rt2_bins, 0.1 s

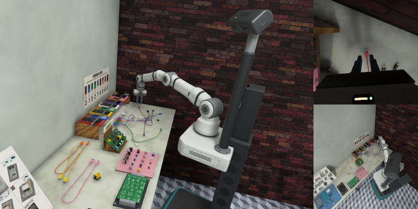R 749 -296 851, -1 2 -100, -74 -67 0, 23. Base. Camera -156 1207 1549, 40 -84 -37, -87 -47 12

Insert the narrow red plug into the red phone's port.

0 127 128 122 128 129 128 202 128 128 128
